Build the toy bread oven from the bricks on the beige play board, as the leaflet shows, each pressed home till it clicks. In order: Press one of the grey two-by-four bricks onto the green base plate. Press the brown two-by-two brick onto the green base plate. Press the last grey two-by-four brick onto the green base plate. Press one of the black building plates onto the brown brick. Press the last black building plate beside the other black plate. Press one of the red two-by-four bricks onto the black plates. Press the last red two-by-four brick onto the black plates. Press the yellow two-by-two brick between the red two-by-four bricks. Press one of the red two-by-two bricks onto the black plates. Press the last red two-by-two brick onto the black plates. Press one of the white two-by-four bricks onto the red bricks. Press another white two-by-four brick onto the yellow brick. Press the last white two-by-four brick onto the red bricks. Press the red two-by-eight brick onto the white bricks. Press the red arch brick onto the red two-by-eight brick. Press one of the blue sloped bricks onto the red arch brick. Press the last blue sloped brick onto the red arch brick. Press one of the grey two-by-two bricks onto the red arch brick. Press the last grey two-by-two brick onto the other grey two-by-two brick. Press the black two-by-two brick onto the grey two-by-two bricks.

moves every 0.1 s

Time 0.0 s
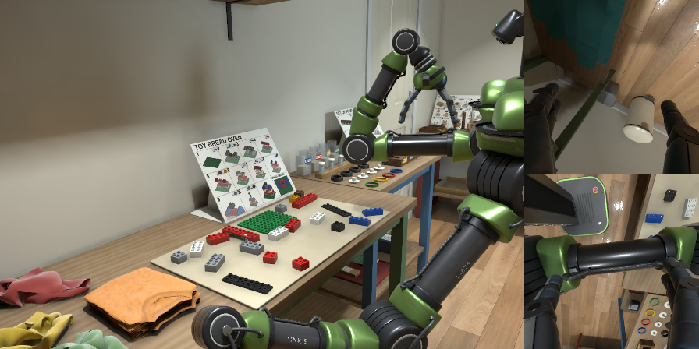C514 R623540555500600500409500542126t500425646i512574647m488574647e579564576 L466655379455588483583533455126t500575645i512426647m488426647e557624419

R502500501 L501499500
L504498498499503498500
L508498494498508494500
L516498488496518487500
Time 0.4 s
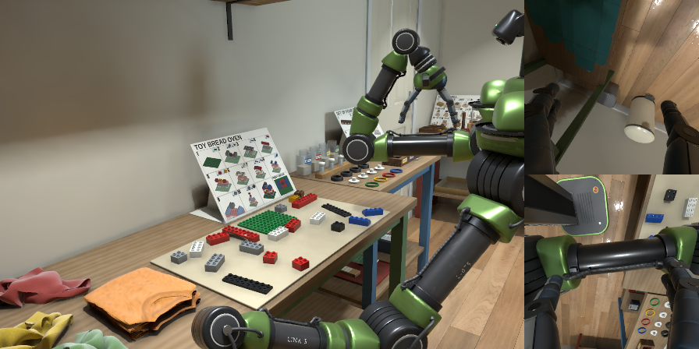C514 R623540555500600500409500542126t500425646i512574647m488574647e579564576 L467655378457589484582531452126t500575645i512426647m488426647e557624419

L523498481495528481500
L526498480496531479500
L523498482497527482500
L516498488498518487500
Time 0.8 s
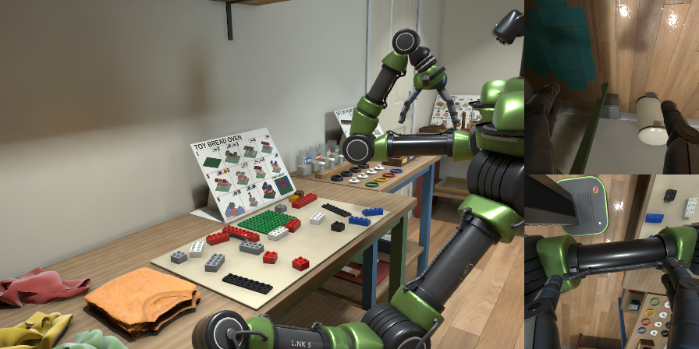C514 R623540555500600500409500542126t500425646i512574647m488574647e579564576 L475655371474596490565511425126t500575645i512426647m488426647e557624417

L509498494
L504499498499504497500
hold
hold
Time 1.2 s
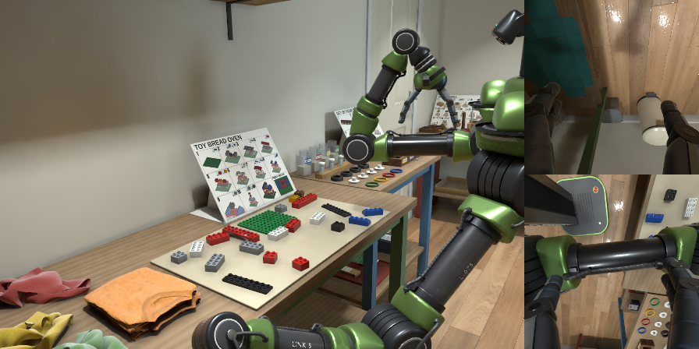C514 R623540555500600500409500542126t500425646i512574647m488574647e579564576 L477655370477597491561507421126t500575645i512426647m488426647e557624416

hold
hold
hold
L501498501
L502497501
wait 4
R501499500 L501498501
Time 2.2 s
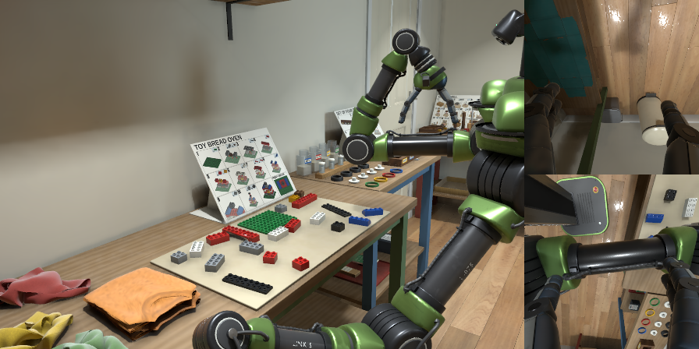C514 R623540555500600500409500542126t500425646i512574647m488574647e579564576 L477655370477597491561507421126t500575645i512426647m488426647e557624416

R501496500e500498499 L501495501e499496500
R501491500e500493499 L501491501e499491500
R502487501e500488500 L501485500e499486500
R502482501e500484500 L501481500e499481500
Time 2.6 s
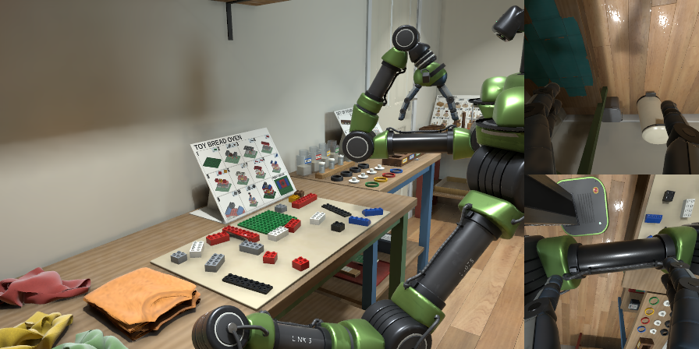C514 R623538555500600500409500542126t500425646i512574647m488574647e579562576 L477653370477597491561507421126t500575645i512426647m488426647e557622416

R502478501e500480500 L501476500e499477500
R502473501e500475500 L501472501e499474500
R501469500e500471500 L501468501e498472500
R501468500e500469500 L501467501e498471500
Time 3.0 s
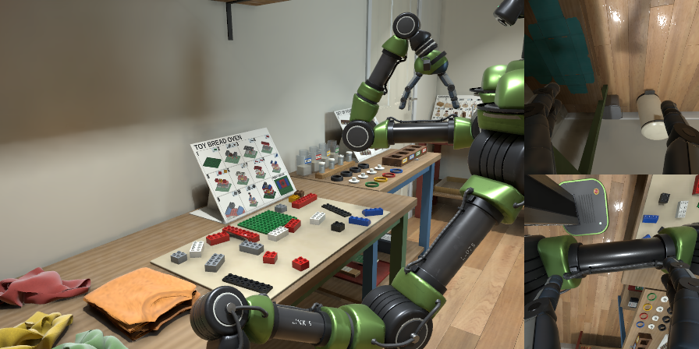C514 R623528555500600500409500542126t500425646i512574647m488574647e579553576 L477643371477597491561507421126t500575645i512426647m488426647e557614416

R501469500e500471500 L501468500e498471500
R502471501e500473500 L501470500e499472500
R502473501e500474500 L501471500e499472500
R502473501e500475500 L501472500e499472500
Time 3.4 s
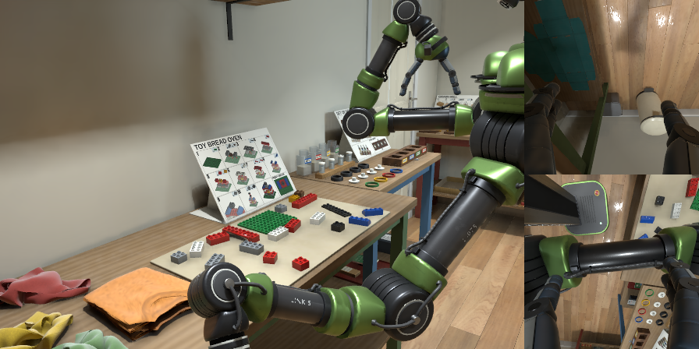C514 R623518555500600500409500542126t500425646i512574647m488574647e579543576 L477633370477597491561507421126t500575645i512426647m488426647e557605416

R502473501e500474500 L501471501e499472500
R502473501e500475500 L501472501e499472500
R502473501e500474500 L501472501e499472500
R501473500e500475499 L501472500e499472500
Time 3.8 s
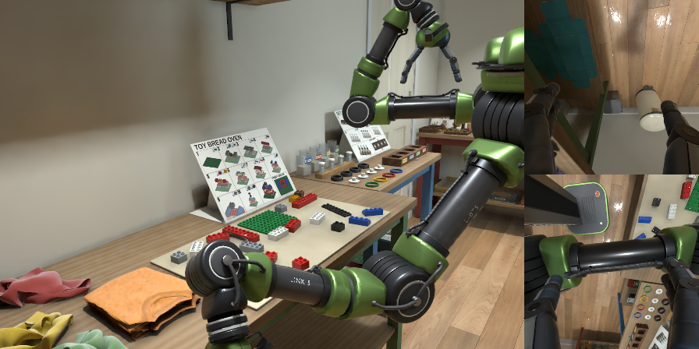C514 R623509555500600500409500542126t500425646i512574647m488574647e579534576 L477624371477597491561507421126t500575645i512426647m488426647e557595416

R501474500e500476499 L501473500e499473500
R501474500e500476499 L501473500e499473500
R502475501e500476500 L501474500e500473500
R502473501e500475500 L501472501e499472500
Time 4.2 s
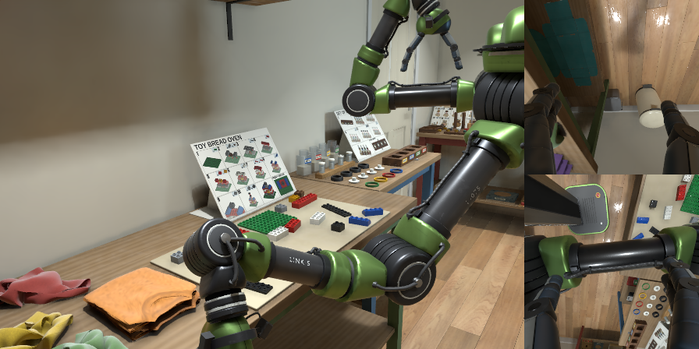C514 R623502555500600500409500542126t500425646i512574647m488574647e579525576 L477616370477597491561507421126t500575645i512426647m488426647e557587416

R502473501e500475500 L501472501e499472500
R502473501e500475500 L501472501e499473500
R502474501e500476500 L501473500e499474500
R502475501e500476500 L501473500e499474500
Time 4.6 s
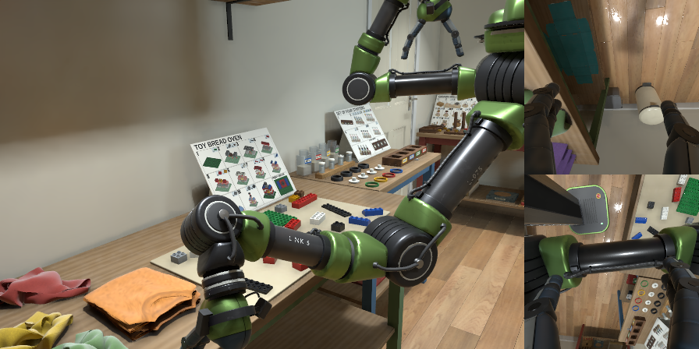C514 R623492555500600500409500542126t500425646i512574647m488574647e579517576 L477607370477597491561507421126t500575645i512426647m488426647e557578416

R502475500e500477500 L502474500e500474500
R502474500e500475500 L502472501e500473500
R502472500e500474499 L502471501e499472500
R502472501e500474500 L501471501e499472500
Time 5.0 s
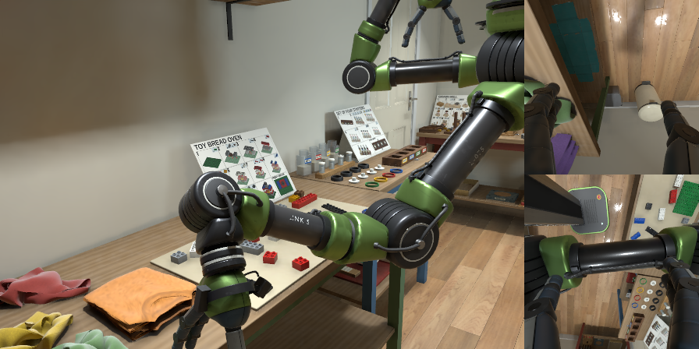C514 R623483555500600500409500542126t500425646i512574647m488574647e579508576 L477598370477597491561507421126t500575645i512426647m488426647e557569416

R502474501e500476500 L501473501e499472500
R502473501e500475500 L501472500e499472500
R501474501e500476500 L501472500e499472500
R501473501e500475500 L501472500e499472500
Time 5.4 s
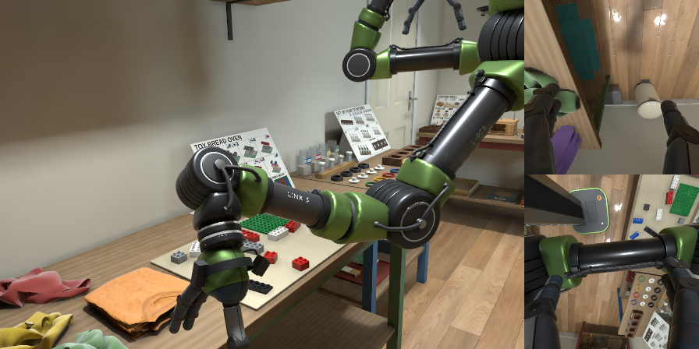C514 R623474555500600500409500542126t500425646i512574647m488574647e579499576 L477589370477597491561507421126t500575645i512426647m488426647e557560416

R502472501e500474500 L501471501e499472500
R502473501e500475500 L501472501e499472500
R502473501e500475500 L502472501e499472500
R502474501e500476499 L502473501e500472500
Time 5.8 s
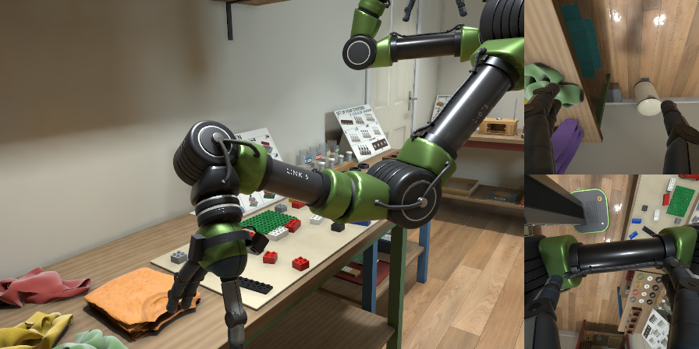C514 R623465555500600500409500542126t500425646i512574647m488574647e579490576 L477580370477597491561507421126t500575645i512426647m488426647e557551416

R502475500e500477499 L502474500e500472500
R502478500e500480499 L501477500e500473500
R502483500e500485499 L501482500e500478500
R502488501 L501487501e500485500
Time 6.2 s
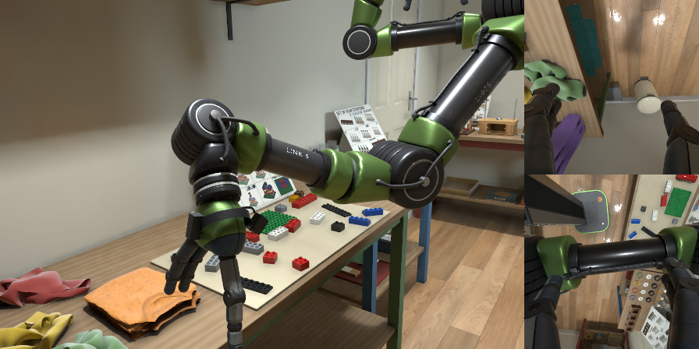C514 R623458555500600500409500542126t500425646i512574647m488574647e579483576 L477573370477597491561507421126t500575645i512426647m488426647e557543416

R502493501 L502491501e499491500
hold
hold
hold
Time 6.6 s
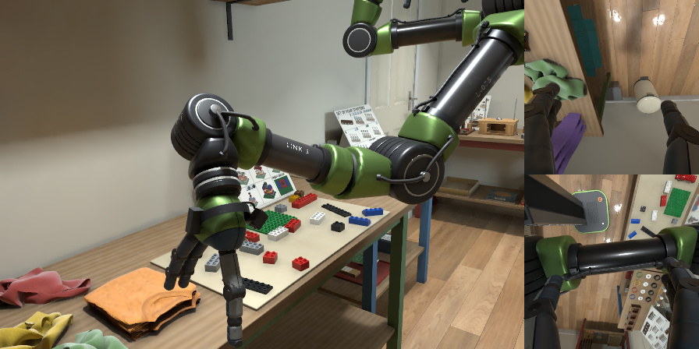C514 R623457555500600500409500542126t500425646i512574647m488574647e579481576 L477572370477597491561507421126t500575645i512426647m488426647e558541416

R501509499491500491500 L503491508500503500500
R499520497482500482500 L505485519499508499500
R498526495473501475500 L508480540497516497500
R498525493469502472500 L512479559496523495500
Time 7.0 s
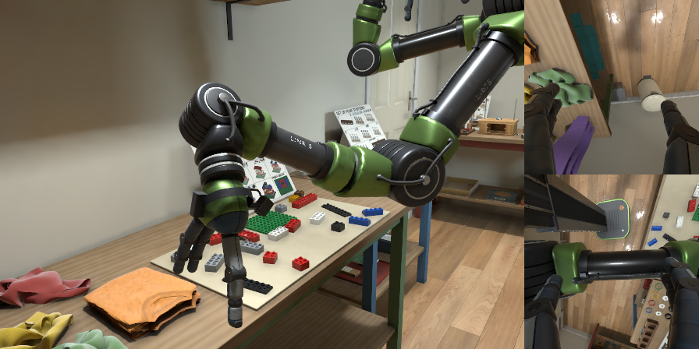C514 R623463553519596479412526540126t500425646i512574647m488574647e583495579 L478568378478597492552504415126t500575645i512426647m488426647e559543419

R498521491466503472500 L514481571495528494500
R498516489463505472500 L517484576495531494500
R495510488461507473500 L517488577496532493500
R491504488460510473500 L517489577496532493500
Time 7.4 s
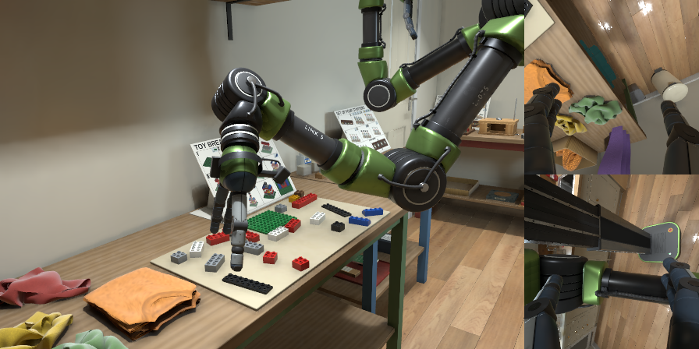C514 R622468549543568441428566523126t500425646i512574647m488574647e597523578 L484563403482598493519496402126t500575645i512426647m488426647e566550430

R485499491459513473500 L517491578497532493500
R478495494458516473500 L516492579497532494500
R470492500457519474500 L516493579497533494500
R463490505457523474500 L516493579498533494500
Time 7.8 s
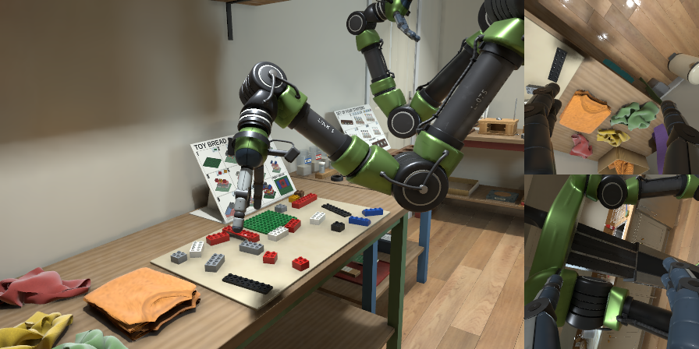C514 R615466546544524413450586499126t500425646i512574647m488574647e615543572 L490561426486599494486492401126t500575645i512426647m488426647e572554440

R454491512458526473500 L517494578498533494500
R445493519459529472500 L517495578499533495500
R437498528460531471500 L516496578499533495500
R430504535462533470500 L516496579499533495500
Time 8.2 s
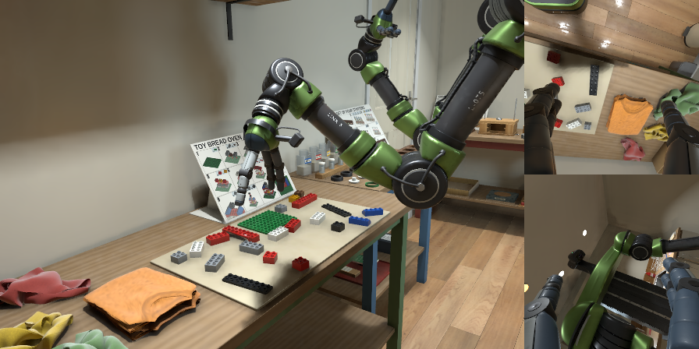C514 R594461554508463407473589463126t500425646i512574647m488574647e632556562 L497559455491599496446491416126t500575645i512426647m488426647e577556449

R427513542466534470500 L516496579500533495500
R427521546469534470500 L516497579500533495500
R430529549473534470500 L516498578501533495500
R434536551476532469500 L516498578501533496500
